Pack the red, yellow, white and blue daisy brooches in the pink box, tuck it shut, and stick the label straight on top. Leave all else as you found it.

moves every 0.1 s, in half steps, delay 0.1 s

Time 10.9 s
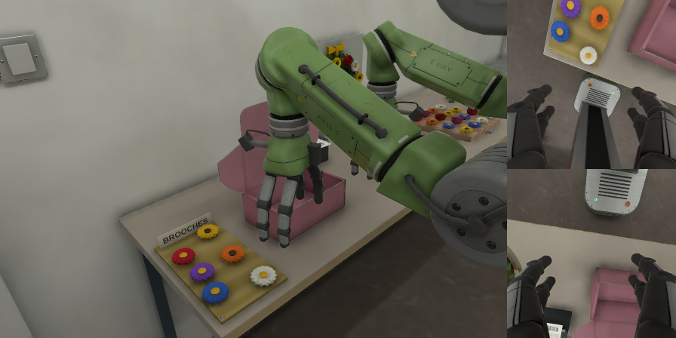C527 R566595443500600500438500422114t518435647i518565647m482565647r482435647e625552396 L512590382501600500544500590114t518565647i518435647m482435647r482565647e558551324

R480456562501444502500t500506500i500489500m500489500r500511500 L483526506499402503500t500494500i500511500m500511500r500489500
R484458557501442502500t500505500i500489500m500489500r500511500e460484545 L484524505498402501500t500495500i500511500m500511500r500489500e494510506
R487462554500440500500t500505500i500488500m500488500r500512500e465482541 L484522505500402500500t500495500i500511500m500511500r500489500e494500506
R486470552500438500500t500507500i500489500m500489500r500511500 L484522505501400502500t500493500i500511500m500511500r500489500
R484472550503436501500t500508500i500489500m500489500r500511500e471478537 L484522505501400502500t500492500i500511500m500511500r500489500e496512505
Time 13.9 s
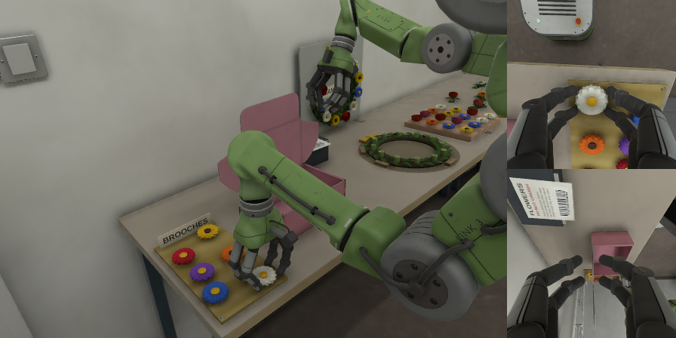C527 R543577489463588469564500424023t518480646i518519646m482519646r482481646e603536442 L498627388500600500424500435039t518527646i518473646m482473646r482527646e551576332

Rt500500501i500499500m500499500r500501500 Lt500495500i500504500m500504500r500496500
Rt500504499i500494499m500494499r500506499 Lt500501500i500499500m500499500r500496500
Rt500501500i500499500m500499500r500501500 Lt500498499i500503499m500503499
Ri500502501m500502501r500498501 Lt500494498i500509498m500509498r500492498
R501496497 Lt500494498i500508498m500508498r500494498
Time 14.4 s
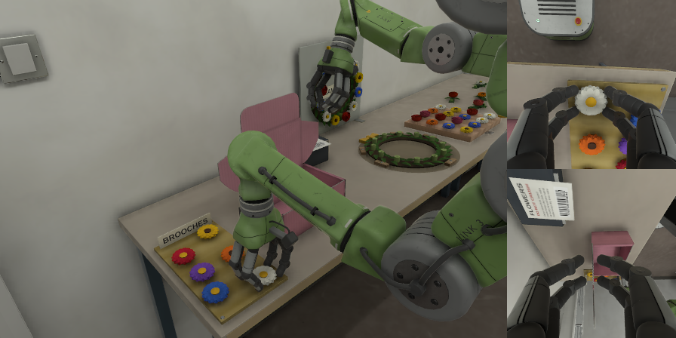C527 R543577489463588469564500424020t518481646i518517646m482517646r482483646e603536442 L498627388500600500424500435035t518525646i518474646m482474646r482525647e551576332

Lt500496499i500505499m500506499r500495498
Ri500501500m500501500r500499500 L501498497m500505499
hold
Li500505499r500495499
L502494499
L504468507
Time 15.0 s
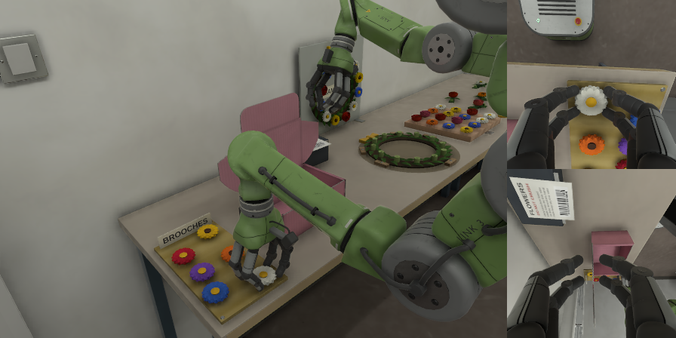C527 R543577489463588469564500424023t518481646i518520646m482520646r482480646e603536442 L498627387500600500424500435034t519525646i518474646m482474646r482525646e551576332

L510438520
R502498496 L517416546503502501500
L525410569504502502500t500496499i500506498m500507498r500494498
L530420592505500504500t500495499i500507498r500493498
L534440606505500504500i500508498m500508498r500492498
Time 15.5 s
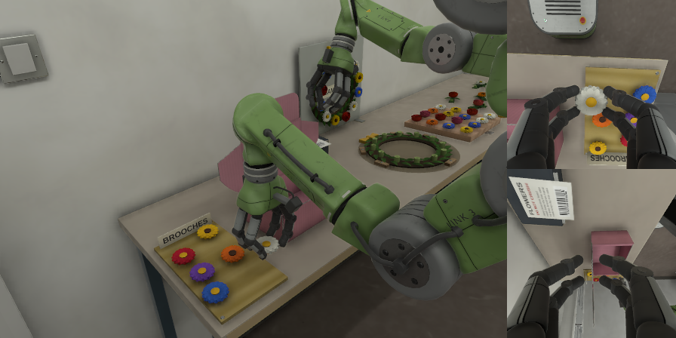C527 R543576489463588469564500424023t518481646i518520646m482520646r482480646e603536442 L501611396499600501423500436034t519525646i518475646m482474646r482525646e547571337

L537464614508500505500e480476569
L541486616509500506500e489482569
L545508616509500506500
L549528614510500505500
L544546610510500505500
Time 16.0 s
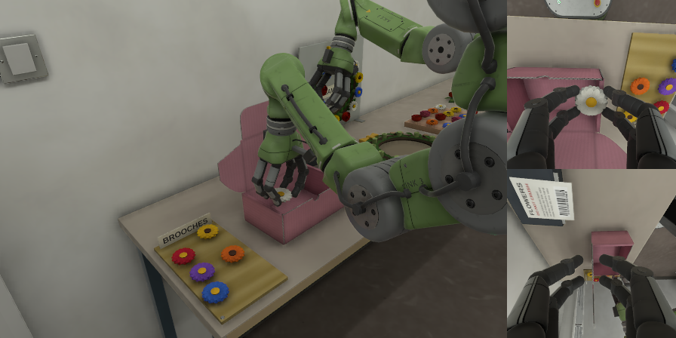C527 R543577489463588469564500423023t518481646i518520646m482520646r482480646e603536442 L512604429493600507423499436034t519525646i518475646m482475646r482524646e544567359

L537562602509500504500
L526572590507500503500
L516576577507500503500
L507566552
L501550528t500496499i500505499m500506499r500495499
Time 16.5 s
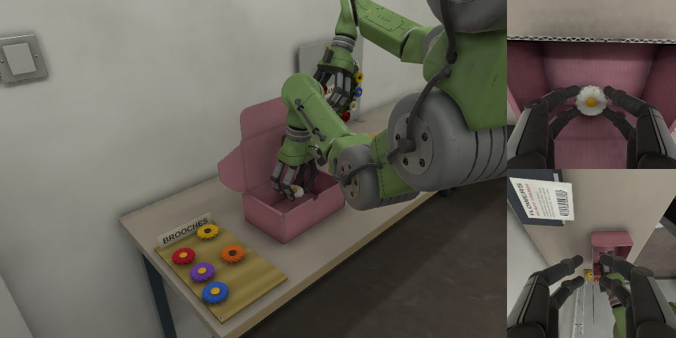C527 R544577489463588469564500423023t518481646i518520646m482520646r482480646e603536442 L520621454490599510423499436034t519525646i518475646m482475646r482524646e544566373

L496532509t500499500i500502500m500502500r500498500
L496518500t500501500i500499500m500499500r500501500
Lt500501500i500499500m500499500r500501500
Lt500502500i500498500m500498500r500502500
Lt500503500i500497500m500497500r500502500
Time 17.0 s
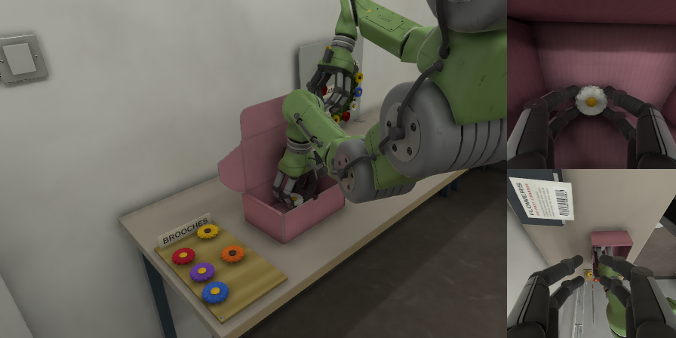C527 R544577489463587469564500424023t518481646i518520646m482520646r482480646e603536442 L519627457490599512423500436037t519526646i518473646m482473646r482526646e544566374

Lt500504500i500496500m500496500r500504500
Li500496500m500498500r500503500
Lt500501500i500496500
L501490494t500502500i500495500m500499500r500502500
L505466490m500498500r500502500
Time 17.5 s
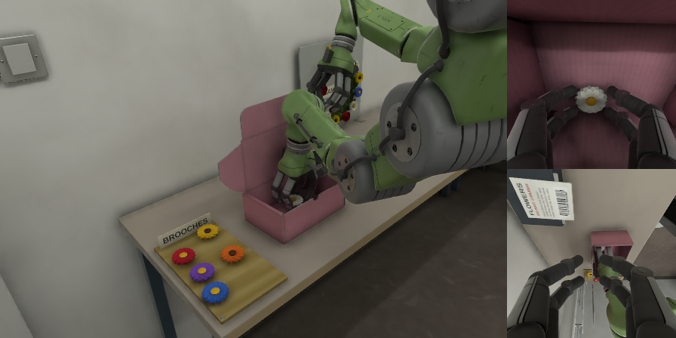C527 R544577489463587468564500424023t518481646i518520646m482520646r482480646e603536442 L519627457490599512423500436044t519530647i518470646m482470646r482530646e544566374

L502438477i500499500
L490414454499500498500
L473410432496498498500r500501500
L454424413495498496500
L438448399494500494500
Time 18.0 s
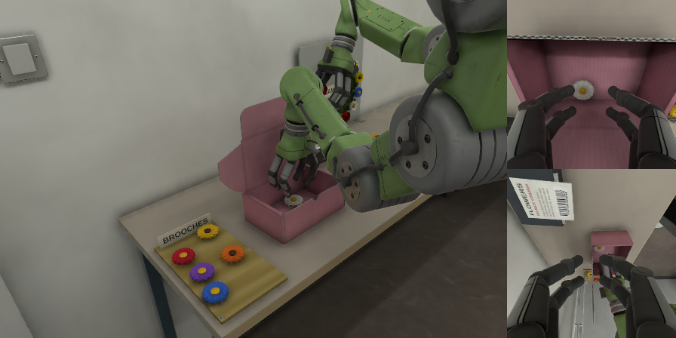C527 R544577489463587468564500424023t518481646i518520646m482520646r482480646e603536442 L516609446490599512424500435048t519532647i518467646m482468646r482531646e543567365

L431466392492500495500
L434480388492500495500
L439492382492500495500
L448500377490500495500
L454504375490500495500
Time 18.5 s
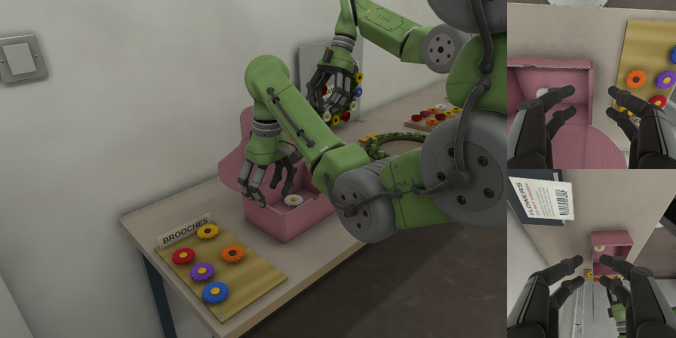C527 R543577489463587468564499424023t518481646i518520646m482520646r482480646e603536442 L500603418495600507423501436048t519532647i518468646m482468646r482532646e541567349

L452506376491500494500
L441510381492500495500
L430516390493500497500
Re498502501 L422526403494500499500e485490481
L426534421494500499500
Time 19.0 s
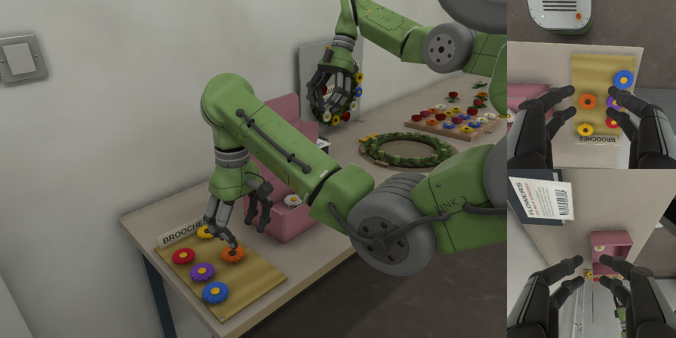C527 R544576489463587469564500423023t518481646i518520646m482520646r482480646e603536442 L485605388500600502423501436048t519532647i518468646m482468646r482532646e541566339

L445540447
L469538470
L487520487
hold
hold
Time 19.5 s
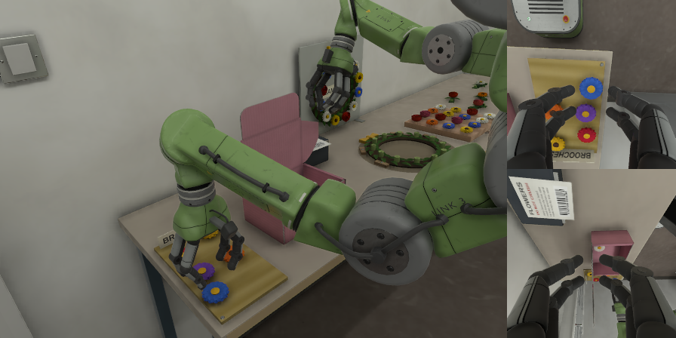C527 R543577489463588469564500424023t518481646i518520646m482520646r482480646e603537442 L475613378500600500423500436048t519532647i518468646m482468646r482532646e539567338

hold
L500528500
L498558501
L500564500
L500548500t500497500i500502500m500503500r500497500
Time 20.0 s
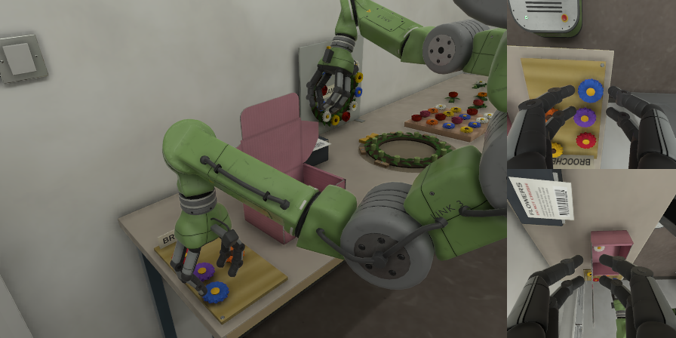C527 R543577489463588469564500423023t518481646i518520646m482520646r482480646e603537442 L475621378500600500423500436048t519532647i518468646m482468646r482532646e539570338

L501530497t500495500i500504500m500505500r500495500
L502514499
L503506498t500495500i500504500m500505500r500495500
Lt500495500i500504500m500505500r500495500
Lt500495500i500504500m500505500
